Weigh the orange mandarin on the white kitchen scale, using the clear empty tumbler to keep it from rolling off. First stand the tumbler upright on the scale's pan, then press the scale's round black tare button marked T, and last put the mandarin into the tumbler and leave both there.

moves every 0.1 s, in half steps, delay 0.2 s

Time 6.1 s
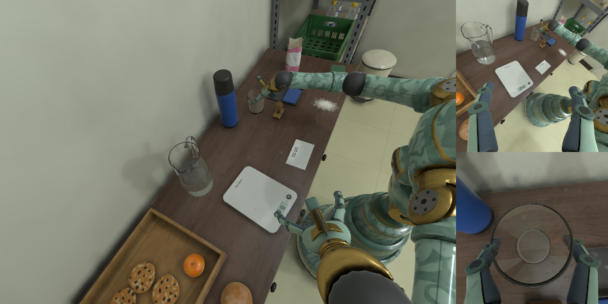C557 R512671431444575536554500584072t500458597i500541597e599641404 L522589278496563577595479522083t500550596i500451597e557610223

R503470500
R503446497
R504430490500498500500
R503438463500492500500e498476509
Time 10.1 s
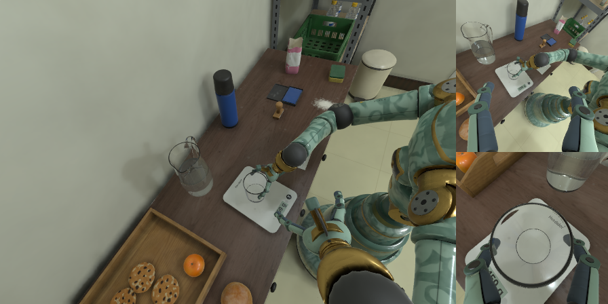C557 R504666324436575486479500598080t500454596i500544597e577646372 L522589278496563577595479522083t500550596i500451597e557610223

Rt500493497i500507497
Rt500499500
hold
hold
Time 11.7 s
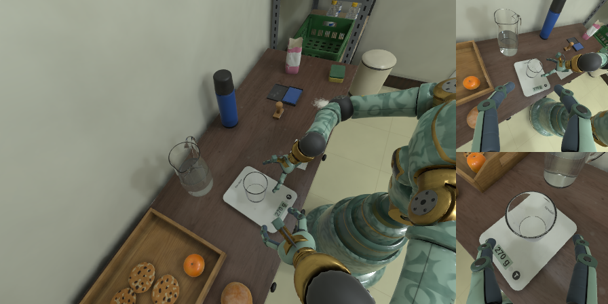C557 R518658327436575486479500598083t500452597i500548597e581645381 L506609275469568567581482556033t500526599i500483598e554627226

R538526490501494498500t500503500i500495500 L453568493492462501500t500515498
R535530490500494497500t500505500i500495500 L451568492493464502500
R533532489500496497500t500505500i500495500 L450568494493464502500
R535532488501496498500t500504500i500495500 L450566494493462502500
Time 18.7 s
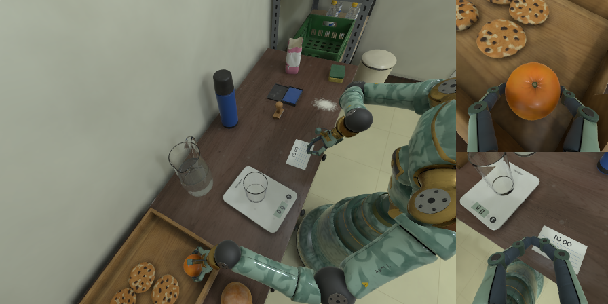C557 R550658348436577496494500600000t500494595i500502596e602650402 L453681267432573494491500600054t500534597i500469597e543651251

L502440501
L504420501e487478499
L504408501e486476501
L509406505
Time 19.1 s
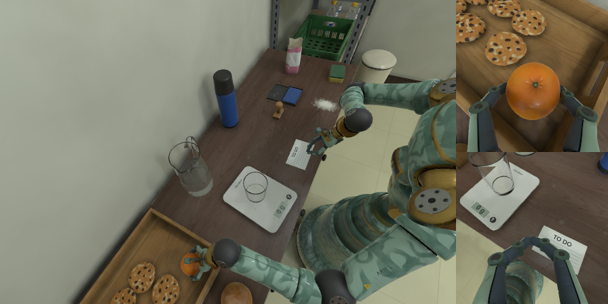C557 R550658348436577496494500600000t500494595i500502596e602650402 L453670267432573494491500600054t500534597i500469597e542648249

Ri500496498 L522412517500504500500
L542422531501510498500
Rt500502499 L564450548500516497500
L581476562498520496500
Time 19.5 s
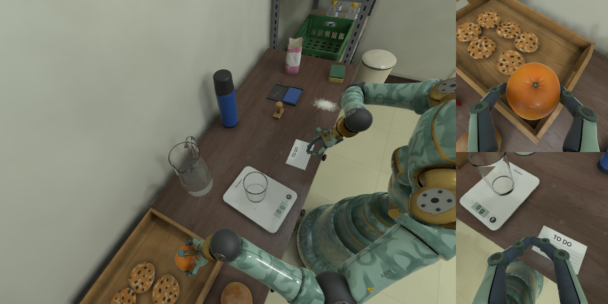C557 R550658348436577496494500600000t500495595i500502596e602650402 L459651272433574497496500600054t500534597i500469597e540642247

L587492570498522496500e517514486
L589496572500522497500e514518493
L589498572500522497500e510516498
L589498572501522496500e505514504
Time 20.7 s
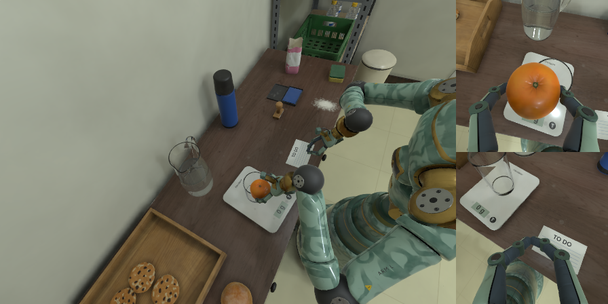C557 R550658348436577496494500600000t500494596i500502596e602650401 L510650315443579524540500592054t500534597i500469597e540645249

L518498513500504497500e492496509
hold
hold
hold
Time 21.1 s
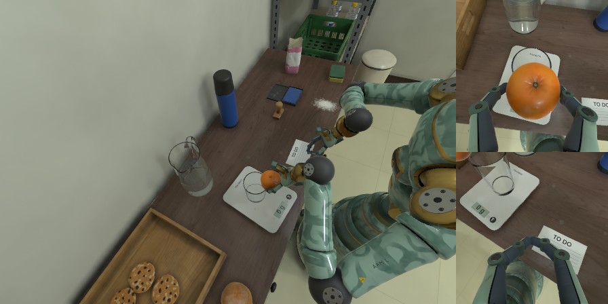C557 R550658348436577496494500600000t500494596i500502596e602650401 L515650318446580526543500590054t500534597i500469597e539644251

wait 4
L493500505
L482502508
L467504517
L456508520
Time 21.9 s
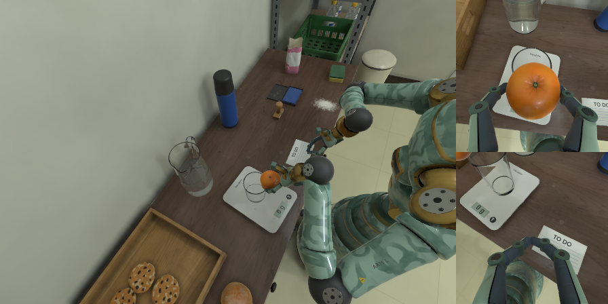C557 R550658348436577496494500600000t500494596i500502596e602650401 L513650319446580526543500590054t500534597i500469597e538644252

L463516518
L474524512
L486530507
L497530503
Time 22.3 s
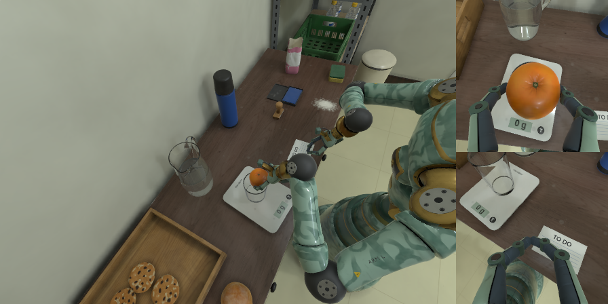C557 R550658348436577496494500600000t500494596i500502596e602650401 L505653323446580526543500590054t500534597i500469597e538646255

L503524500502500501500
L503516500t500493499i500510499
L503506500t500497500i500503500
Lt500501500i500499500
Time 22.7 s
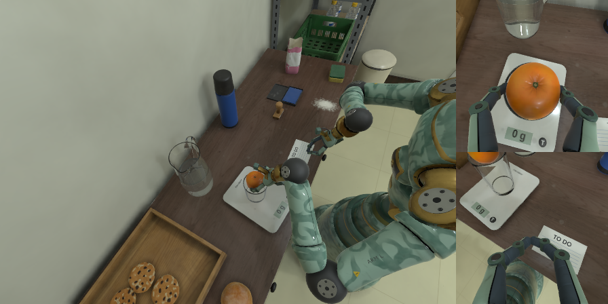C557 R550658348436577496494500600000t500494596i500502596e602650401 L504659323445579527543500590054t500534597i500469597e539648254

L503498500t500503500i500497500
Ri500495498 Lt500504500i500496500
Lt500503500i500496500
Lt500501500i500497500
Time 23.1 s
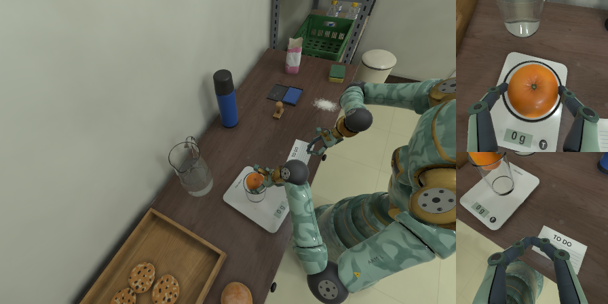C557 R550658348436577496494500600000t500494596i500502596e602650401 L504660323445579527543500590059t500537597i500466597e539648254

hold
Lt500499500
hold
hold
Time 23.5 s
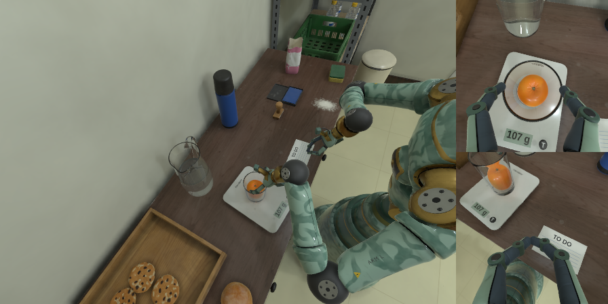C557 R550658348436577496494500600000t500494596i500502596e602650401 L504660323445579527543500590063t500538597i500464597e539648254

L504488498t500505500i500493500
L508476497t500512500i500487500
L515460486t500511500
L518448470
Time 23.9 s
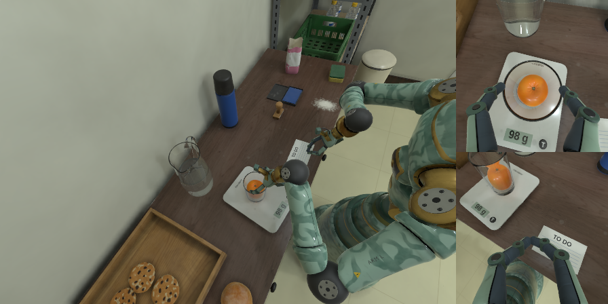C557 R550658348436577496494500600000t500494596i500502596e602650401 L504658323445579527543500590075t500543597i500457597e539647254

L513448445
L505456425
L501464419
L502468428
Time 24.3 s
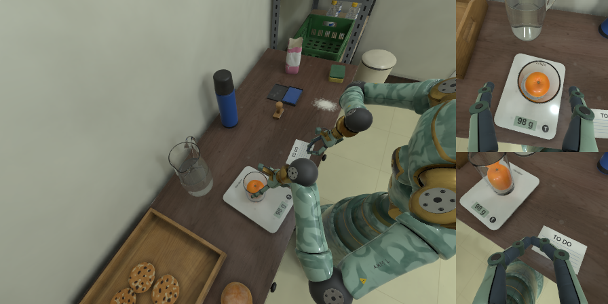C557 R550658348436577496494500600000t500494596i500502596e602650401 L506648314445579527543500590083t500549597i500451597e541639244

L502476449
L501484469
L502492486
hold
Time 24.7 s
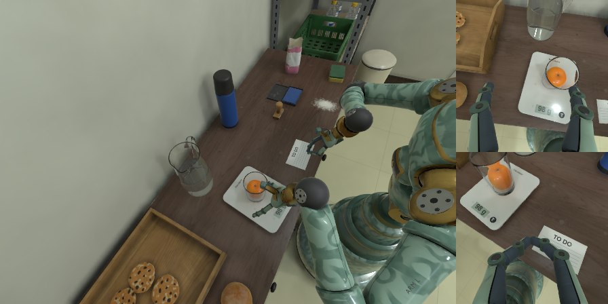C557 R550658348436577496494500600000t500494596i500502596e602650402 L506643301445579527543500590083t500549597i500451597e547629232

hold
hold
hold
hold
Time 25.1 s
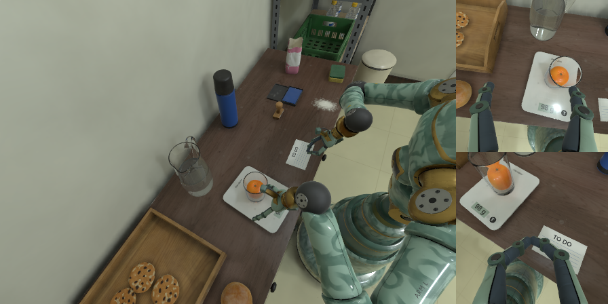C557 R550658348436577496494500600000t500494596i500502596e602650402 L506642300445579527543500590083t500549597i500451597e548629231

Rt500503498
hold
Ri500496498
hold
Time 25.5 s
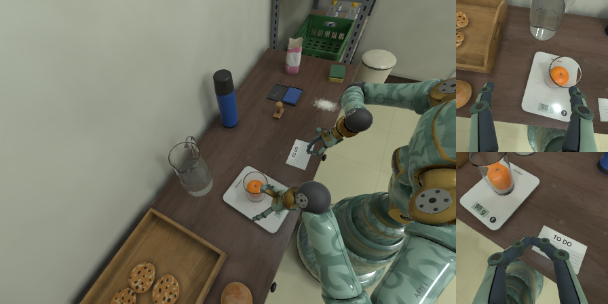C557 R550658348436577496494500600000t500494595i500502596e602650401 L506642300445579527543500590083t500549597i500451597e548629231

hold
hold
hold
hold
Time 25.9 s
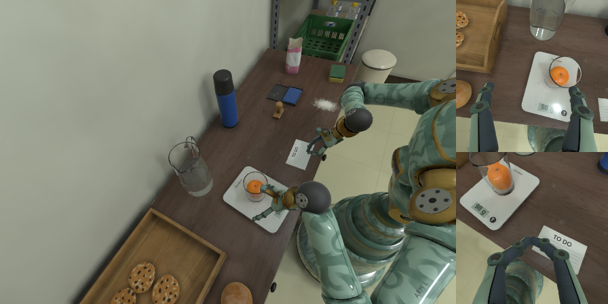C557 R550658348436577496494500600000t500494595i500502596e602650401 L506642300445579527543500590083t500549597i500451597e548629231

done
